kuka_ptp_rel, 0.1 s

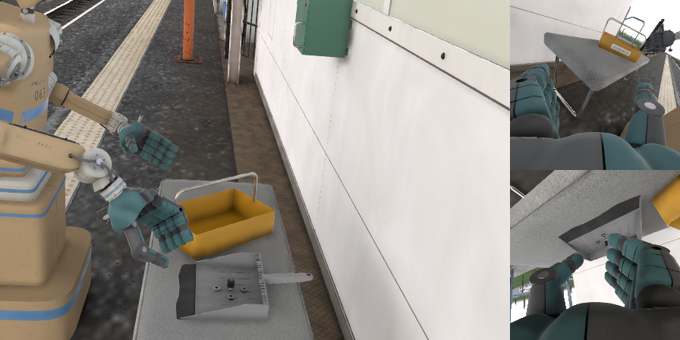R joints -11 84 112 41 -34 -17, 558 -545 127, 68 -10 -73, 40 88 25, 44, tips 0 -37 181, 43 33 184, 14 33 184, -14 33 184, -43 33 184. L joints -9 46 86 143 -57 -2, 451 343 42, 61 -78 -17, -69 -62 38, 156, tips 0 97 180, 43 -93 183, 14 -93 183, -14 -93 183, -43 -93 183. Torso joints 182. Camera 607 -1820 841, 11 93 -36, 99 -8 9

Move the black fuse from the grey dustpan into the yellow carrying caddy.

R: PTP_REL {A1 -0.04, A2 0.10, A3 0.23, A4 -1.23, A5 -0.15, A6 1.43}
R: GRIP(44.4)
L: PTP_REL {A1 -0.12, A2 0.29, A3 0.36, A4 0.36, A5 0.20, A6 -0.10}
SET_torso({t1 -2.8})
